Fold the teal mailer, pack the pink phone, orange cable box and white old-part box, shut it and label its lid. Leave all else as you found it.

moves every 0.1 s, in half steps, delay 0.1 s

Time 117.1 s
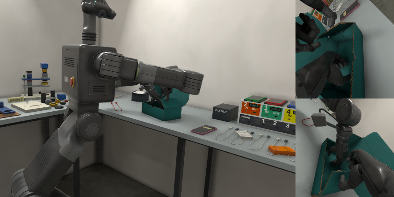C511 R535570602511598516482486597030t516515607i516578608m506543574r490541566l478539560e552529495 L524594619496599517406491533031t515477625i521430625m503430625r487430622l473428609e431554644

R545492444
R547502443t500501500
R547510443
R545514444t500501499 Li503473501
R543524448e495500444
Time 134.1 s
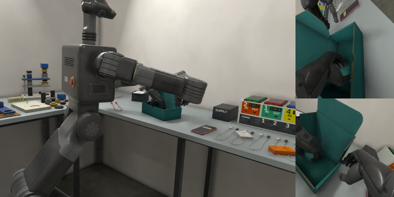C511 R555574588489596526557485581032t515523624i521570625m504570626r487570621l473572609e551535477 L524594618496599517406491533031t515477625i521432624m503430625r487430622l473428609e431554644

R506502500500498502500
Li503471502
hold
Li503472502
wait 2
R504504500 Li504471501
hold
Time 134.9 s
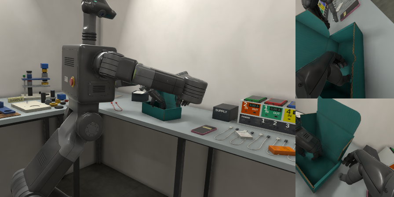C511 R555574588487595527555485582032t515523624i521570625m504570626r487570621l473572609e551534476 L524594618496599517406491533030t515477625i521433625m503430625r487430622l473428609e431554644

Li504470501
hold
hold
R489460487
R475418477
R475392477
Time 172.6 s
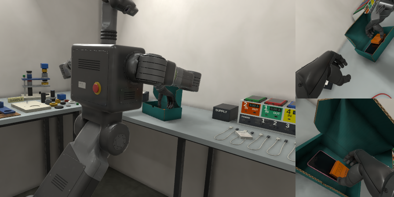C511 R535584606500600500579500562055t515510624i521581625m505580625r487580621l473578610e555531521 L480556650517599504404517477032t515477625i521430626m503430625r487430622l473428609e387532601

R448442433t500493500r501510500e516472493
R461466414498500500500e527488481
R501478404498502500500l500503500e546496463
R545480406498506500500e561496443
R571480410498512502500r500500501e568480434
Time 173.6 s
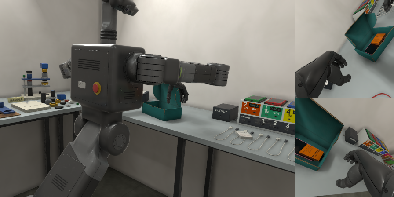C511 R549565566500600500587500549074t515502624i521591626m505591625r488591622l473593608e579519497 L480556650517599504404517477032t515477625i521430626m503430625r487430622l473428609e387532601

R605494446500518500500
R607496452500518500500
R607498456500518500500m499500500
R605498458500520500500
R607498458500520500500e514492437
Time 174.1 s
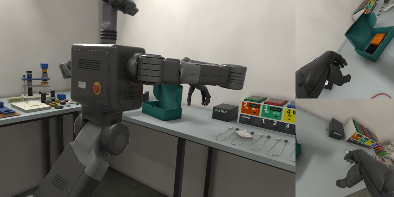C511 R576564554500600500594500533074t515502624i521591626m504591625r488591622l473593608e588519476 L480555650517599504404517477032t515477625i521430626m503430625r487430622l473428609e387532601

R607498458500518500500e509490444
R609498456500518500500e507494446
R609498454500520500500e505498452
R607498456500520498500e502504458
R605498458500518498500e502506470
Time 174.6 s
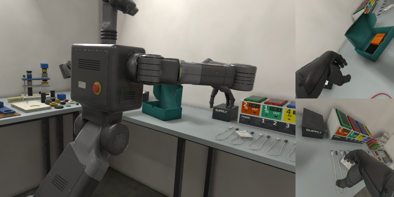C511 R602564544499600500598501518074t515502624i521591626m504591625r488591622l473593608e590518461 L480556650517599504404517477032t515477625i521430626m503430625r487430622l473428609e387532601

R605508458500518498500
R600518460502518498500
R582546467502516498500
R560576473500512500500
R531596486
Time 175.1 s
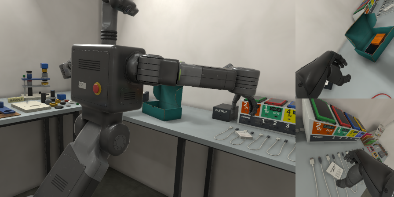C511 R629571533500600500600500501074t515502624i521591626m504591625r488591622l473593608e590521454 L480555650517599504404517477032t515477625i521430626m503430625r487430622l473428609e387532601

R510592495
R500570498e496524502
R498542498e498510504
R496518500
hold
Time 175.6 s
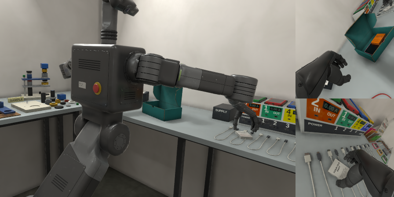C511 R632589532500600500600500500074t515502624i521591626m504591625r488591622l473593608e589528455 L480555650517599504404517477032t515477625i521430626m503430625r487430622l473428609e387532601

R498500498
hold
R500498498
R500506500
R502520500
R502530500500498500500
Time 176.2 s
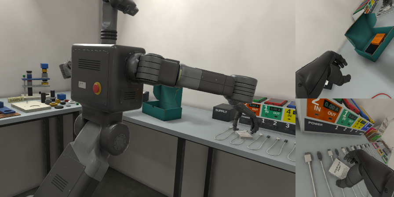C511 R632590532500600500600500500074t515502624i521591626m504591625r488591622l473593608e589529456 L480556650517599504404517477032t515477625i521430626m503430625r487430622l473428609e387532601

R500526498
R500516498
hold
hold
hold
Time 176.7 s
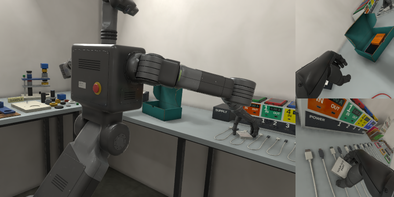C511 R632596532500600500600500501074t515502624i521591626m504591625r488591622l473593608e589531457 L480555650517599504404517477032t515477625i521430626m503430625r487430622l473428609e387532601

hold
Rt500503500i500498500m500497500r500498500l500493502
Rt500508500i500492500m500492500r500492500l500488501
Rt500512500i500489500m500488500r500489500l500485501
Rt500511500i500489500m500488500r500489500
Rt500511500i500490500m500495500
Rt500501500i500500499m501500500r500495500l499500500
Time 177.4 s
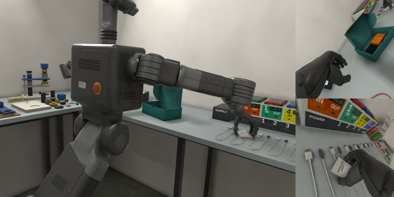C511 R632596532500600500600500501055t515511625i521581626m504581626r488581622l473578609e589531457 L480556650517599504404517477032t515477625i521430626m503430625r487430622l473428609e387532601

Rt500506500i500499500r500499499
Rt500511499i500497499m500499499r500499499l500501500
Rt500512499i500495500m500497499
Rt500512498i500493499m500495499r500499500l500499500
Rt500512499l500498500
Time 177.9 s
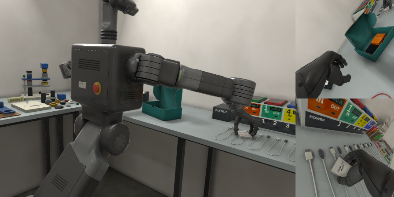C511 R632596532500600500600500501054t516512625i521581625m504581625r487580621l473578609e589531457 L480555650517599504404517477032t515477625i521430626m503430625r487430622l473428609e387532601

hold
hold
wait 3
R500484498
R498466498
R498430498
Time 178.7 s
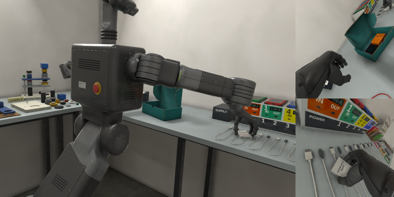C511 R632595532500600500600500501053t516512625i521580625m504580625r487580622l473576609e589531456 L480556650517599504404517477032t515477625i521430626m503430625r487430622l473428609e387532601

R498400498
R494384502500496500500e506452492
R482390505500492500500e504454492
R451412515500488500500e502468496
R422442528500484500500e502480508
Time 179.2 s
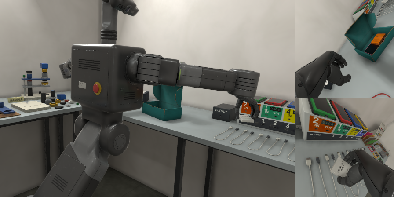C511 R631574533500600500600500502053t516512625i521580625m504580625r487579622l473576609e590522454 L480556650517599504404517477032t515477625i521430626m503430625r487430622l473428609e387532601

R402470537500482500500e501490518
R394490538500482500500e501498524
R392498538500482500500e498504534
R392500538500482502500e498502540
R394496538500484502500
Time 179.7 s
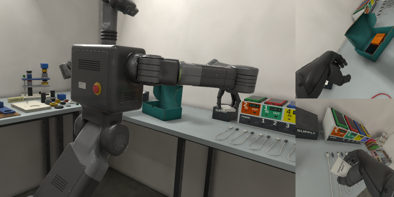C511 R609564541501600500599499517053t515512625i521580625m504580625r487580622l473576609e590519459 L480556650517599504404517477032t515477625i521430626m503430625r487430622l473428609e387532601

R394500536500482502500
R394496538500482500500
R394498538500482500500e488500563
R392500538500482500500e484498569
R392498538500482502500
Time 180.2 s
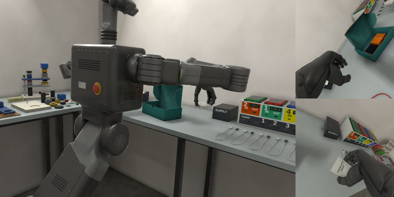C511 R578564553500600500594500534053t515512625i521580625m504580625r487580622l473576609e588520473 L480556650517599504404517477032t515477625i521430626m503430625r487430622l473428609e387532601

R396498538500482502500t499512499
R395500542500482500500
R401502550500482500500e461502584
R407506559500482500500e455500584
R414508567500482502500e449502581
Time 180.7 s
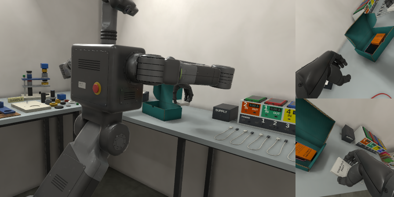C511 R553564563500600500588500547053t515512625i521580625m504580625r487580622l473576609e581521493 L480556650517599504404517477032t515477625i521430626m503430625r487430622l473428609e387532601

R418510575500484502500e443504579
R421512580502484500500e438504577
R423512580502486500500e432504572
R423512580502490500500e424504572
R425512580e416502569
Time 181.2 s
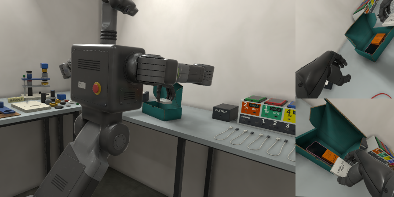C511 R531567583500600499580500560053t515512625i521580625m504580625r487580622l473576609e565522514 L480556650517599504404517477032t515477625i521430626m503430625r487430622l473428609e387532601

R429514584
R439512587
R457512580
R478512567
R494508544
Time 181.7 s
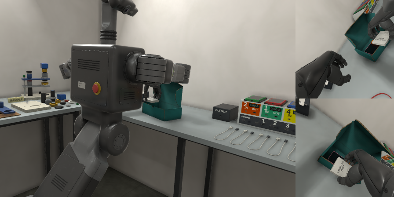C511 R512571608500600499578501563053t515512625i521580625m504580625r487580622l473576609e543523530 L479556650517599504404517477032t515477625i521430626m503430625r487430622l473428609e387532601

R501504524
hold
R502498500
hold
hold
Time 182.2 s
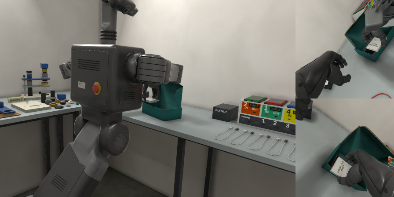C511 R511573615500600500578500563053t515512625i521580625m504580625r487580622l473576609e536523532 L480555650517599504404517477032t515477625i521430626m503430625r487430622l473428609e387532601

R537504524
R569516548500502500500
R568546546t501512499
R542574528e468530506
R519578511
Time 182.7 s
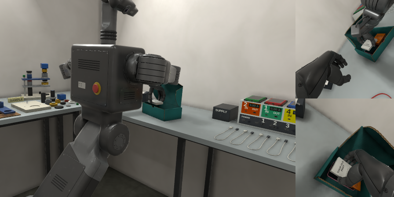C511 R522580623500600499579501562053t515512625i521580625m504580625r487580622l473576609e533525533 L480556650517599504404517477032t515477625i521430626m503430625r487430622l473428609e387532601

R506564500
R502542496
R504526494
hold
hold
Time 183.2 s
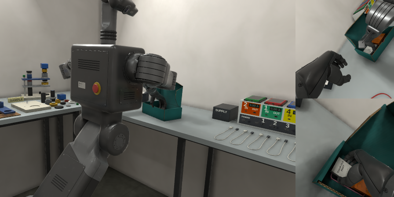C511 R524593624500600500579500562053t515512625i521580625m504580625r487580622l473576609e529532533 L479555650517599504404517477032t515477625i521430626m503430625r487430622l473428609e387532601

R500500496
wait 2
Rt500506500i500497500m500498500 L546492503498500498500t500504500i500496500m501496500r500496500l500496500
R498498498t500499500i500499500m500499500r500499500 L592486509496500494500
Ri500501500m500501500r500501500l500501500 L617484513494502494500
R498488498t500499500i500502500m500502500r500502500l500502500 L615484515494502494500m500499500
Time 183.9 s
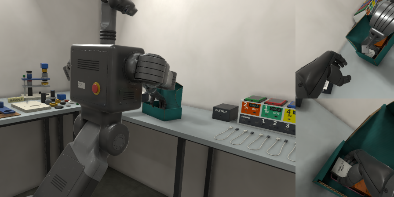C511 R524593624500600500579500562054t515511625i521581625m504580625r487580622l473576609e529533533 L488555651519598502405519477037t515479625i521427626m504427626r487427622l473425609e396535604

R494450496t500499500i500503500m500503500r500503500l500503500 L611484512496502494500
R488408491t500498500i500503500m500503500r500504500l500504500 L604484510496502494500
R471396476t500495500i500505500m500505500r500507500l500510500 L578486506
R452410457t500496500l500511500 L548492503500500498500
R440440434t500498500m500503500 L520494499
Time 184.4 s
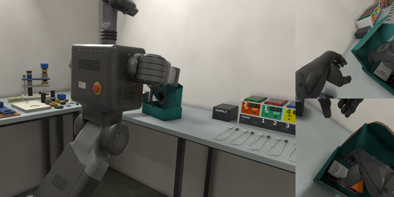C511 R522581623500600500579500562060t515509625i521584625m504584625r487583622l473580609e533526533 L514552654523597497405522478039t515481625i521426626m504426626r487426622l473424609e423536610

R447464417500498500500 L504496498500500498500
R485474407502494498500e574492466
R531474404506488498500e599476452
R564472401506486496500e612474434 L502498496
R572474404506486498500e606482426
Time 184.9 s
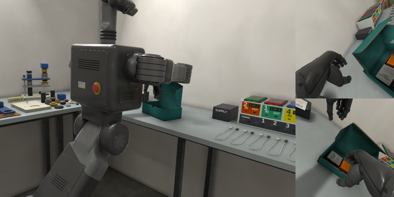C511 R514568603501600503576497565067t515506625i521588625m504587625r487588622l473590609e549521526 L518551655524597497405523478039t515481625i521426626m504426626r487426622l473424609e425536610

R571474408508486498500e597488417 Le496496502
R571474410508486496500e589490409
R575472412508486496500e584488399
R579474418506486496500e576494392
R587470451506486496500e558504403
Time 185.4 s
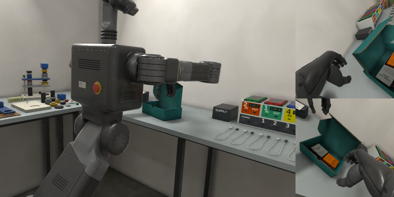C511 R533561580504599512567489574067t515506625i521588625m504587625r487588622l473590609e575518503 L518551655524597497405523478039t515481625i521426626m504426626r487426622l473424609e425535610

R595468489508486496500e545502412
R594470531508484496500e527496441
R587472557508486496500e512494473
R571478560508488496500e502498494
R557480553508490498500e500498500
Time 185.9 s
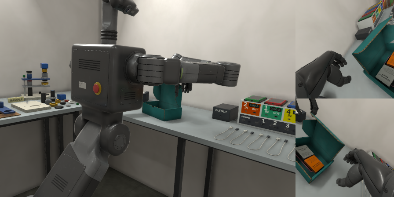C511 R554554578505598518557482580067t515506625i521588625m504587625r487588622l473590609e585517485 L518551655524597497405523478039t515481625i521426626m504426626r487426622l473424609e425535610

R538486534506494498500
R521490517504496498500
R508496504
R502498500
hold
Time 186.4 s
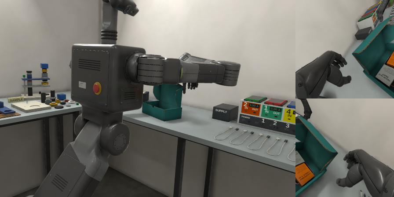C511 R566551589505597523551478583067t515506625i521588625m504587625r487588622l473590609e585517485 L518551655524597497405523478039t515481625i521426626m504426626r487426622l473424609e425535610

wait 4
L502496494
hold
hold
hold
R497498510t500506500i500493500m500494500r500494500l500494500 L511496491
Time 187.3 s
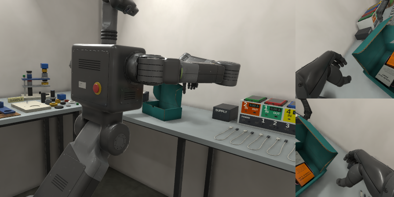C511 R566551589505597523551478583067t515506625i521588625m504587625r487588622l473590609e585517485 L519551654524597497405523478039t515481625i521426626m504426626r487426622l473424609e425535610

R497498520t500511500i500488500m500489500r500489500l500489500 L523496485
R497498526t500512500i500488500m500488500r500488500l500488500 L529498484
R496498528t500502500i500499500m500499500r500494500l500495500 L529498484
R490500528t500506499i500497500m500499500r500496500l500497500 L525498477
R482500527t500502500m500498500 L524498469
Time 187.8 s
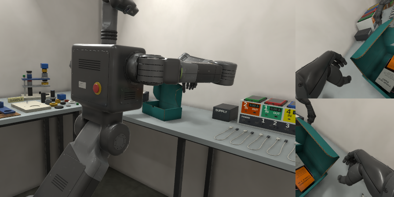C511 R565551594505597523551478583045t515516625i521576625m504576625r487576622l473578609e583517490 L524551652524597497405522478039t515481625i521426626m504426626r487426622l473424609e428536610

R474500527t500504500 L522498461
R468500526t500503500i500498500m500498500 L518500457
R465504512502500498500t500501500m500499500 L502504460502500496500
R466508496504500494500e493502512 L486508465504500494500
R465512480506500492500e500504500 L474512468506500492500
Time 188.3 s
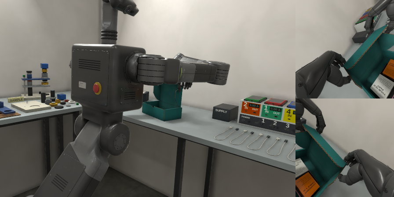C511 R559552601505597523551478583039t515520624i521574625m504575625r487575622l473577609e578518498 L529551644524597497405523478040t515481625i521426626m504426626r487426622l473424609e428538609

R465512474507500490500t500499500 L470514472506500492500
R467518474507500490500 L467516474507500490500
R469522476509500490500 L469522474507500488500
R473528476511500487500i500499500 L473526476509500486500
R473532476511500485500 L473530478511500485500
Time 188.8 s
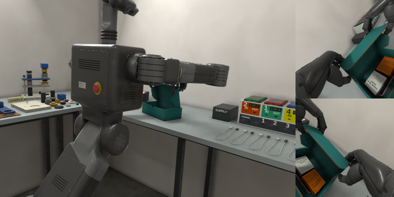C511 R550556596513595529549468581040t515519624i521575625m504574625r487575622l473577609e579520497 L521556637533594504408533479040t514481625i521425626m504426626r487426622l473424609e414543607

R475534479509500486500 L475532479509500486500
R477534481507500490500i500498500 L477534481507500490500
R481536483504500494500e494520504 L481536483504500494500i500502500
R485534487i500497500e496518502 L485534485
R489528489e496514502 L491526489
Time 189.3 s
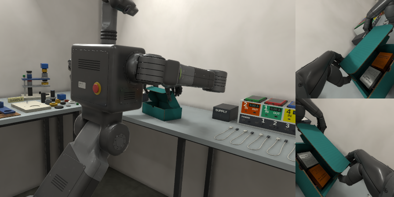C511 R544565592523590536545457578041t515519624i521576626m504574625r487575622l473577609e578527498 L515565633542590510412544482040t515481625i521425626m504426626r487426622l473424609e401548602

R492518492i500497500 L494518494
Rt501501500 Lt501499499i500502499
R500502498 Li500502499
L500498496
Ri500497499 Lt501499500i500502500
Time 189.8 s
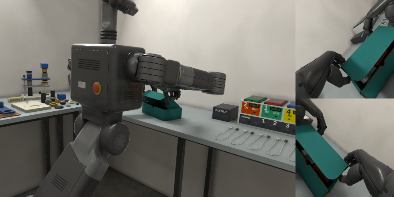C511 R543569591523590537545457578041t515519624i521574626m504574625r487575622l473577609e577529498 L514569631542590510412544482040t515481624i521426625m504426626r487426622l473424609e399548600

hold
R498498496t500502500
R489484485 L496492498500500502500
R473464474 L490484499498500504500
R466452466 L488484499498500504500i500503500
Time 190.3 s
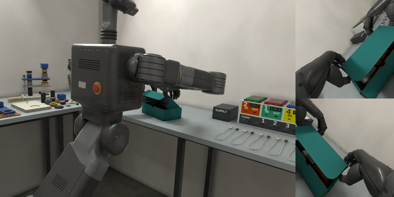C511 R542568590523590536545457579039t515520624i521574625m504574625r487575622l473577609e577529498 L513569631542590510412543482040t515481624i521426625m504426626r487426622l473424609e399548600

R464450466t500499500i500499500 L492490500
R461456478e491476522 L498494498500500502500
R458464496 Le500494504
R457476520i500500501
R462488540 Li500501500
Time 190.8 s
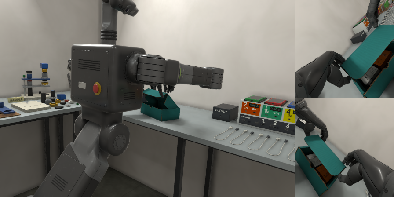C511 R532558585523590536545457578039t515520624i521572625m504574625r487575622l473577609e575524502 L512567632540591509411541482039t515480624i521427625m504426626r487426622l473424609e398547601

R473506549i500501500
R487518551t505505500i500501500 Lt500500501
R509532545t507508500
R526542536502500500500t509508500i500498500r500497500l500497500e496518500 L502498494i501502499
R523546519t511513500i500494499m500498500r500493500l500493500e500518496 L487480513503494490500t506497500
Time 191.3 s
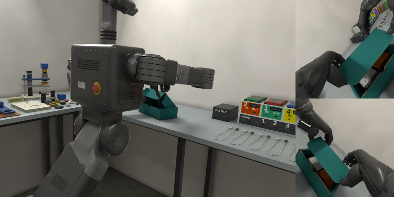C511 R527559596524591535544458579049t505510624i521575626m504574625r487575622l473577609e568526510 L511567632540591509411541482042t510483625i521426626m504426626r487426622l473424609e398546601

R510544505t507512499r500494500 L466458540507484478500t506496500
R496542494t501508499 L444454563510480472500t504496499i500499500
R492540494500500502500t499507499r500498500 L438460573510478469500t500499500i499498501
R494542494496500508500i500497500 L435472578510478469500
R498538494491500514500t499504500 L440476575510478470500
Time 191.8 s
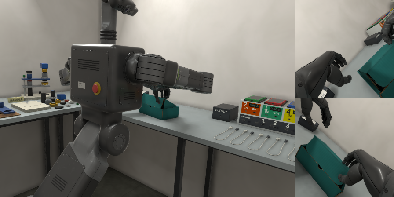C511 R528570598523590536545457578038t515519624i521572625m504572625r487568622l473570609e568531510 L500558646556580521425560473038t516480624i521426625m504426626r487426622l473424609e387542598

R498544494481500521500t501501500i500496500 L457484556507484478500
R498550494474500529500t501499501i500495500e502512494 L478494533505490488500
R498556496468498534500t501499500m500497500e504510492 L495500516
R496562494466498538500i501497500m500497500r501505500l500507500e502516492
R494570492466498536500t500499500m500495500
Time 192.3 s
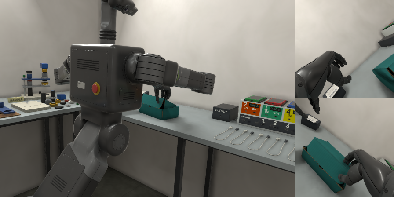C511 R528570597506596527552474582043t515520624i520578626m504578625r487571621l473570609e569531508 L493555656564570531437571469039t516480625i521426626m504426626r487426622l473424609e381541594

R504502504500500500500i501494500r501504500
R500502504504500492500m500490501r501501501
Ri501492499
Rt500502500m500498500r500499500
R504500494
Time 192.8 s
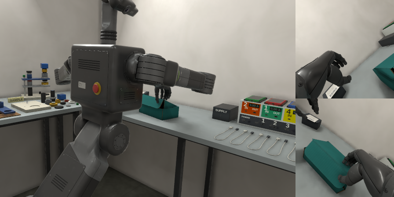C511 R527570598504597525553477582041t515517624i521572626m504573625r488576622l473577609e569531509 L492556658564571531437571469039t516480625i521426626m504426626r487426622l473424609e381541594

Rt500504500i499500500
Rt499501500i499503500m500503500r499502500l499502500
R502496498500498498500t499495499i499511500m501510500r500508500l499508500
R500494498502496494500t499493499i500512500m501511500
R498490498504494492500t499493500i500508500m500507500r500505500l500505500
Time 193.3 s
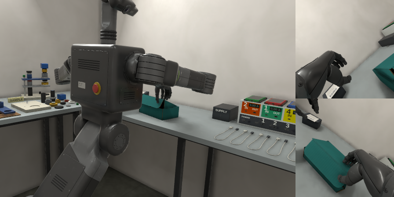C511 R528570598503597525552478582044t516517624i521575625m504577625r487578622l472580609e569531508 L493555657564571531437571469039t516480625i521426626m504426626r487426622l473424609e381541594

R496490498504494494500t499495500i500502500m500501500
R496490498502494494500t499497500
R496492496502494492500m500499500
R496490496502494492500
R498492498504496492500
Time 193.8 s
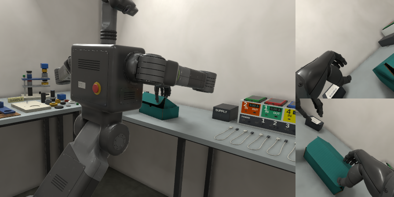C511 R527568598508596528546472584059t515509624i521583625m504583625r488583621l472585609e570529508 L493555657564571531437571469039t516480625i521426626m504426626r487426622l473424609e381541594

R504500502509498490500t500500501
R510512505513498487500t500501501
R514520509511500489500t500503500
R516520509504500492500t500504500e496506502
R512514507e498500502
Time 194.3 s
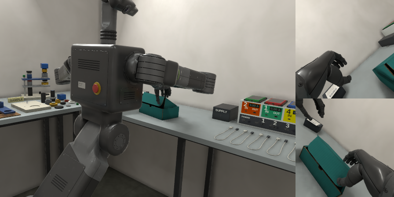C511 R529570600516592534542462583059t515508624i521582625m504583625r488583621l472585609e569531508 L493555657564571531437571469039t516480625i521426626m504426626r487426622l473424609e381541594

Rt500504500
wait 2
Rt500503500
hold
Rt500503500
hold
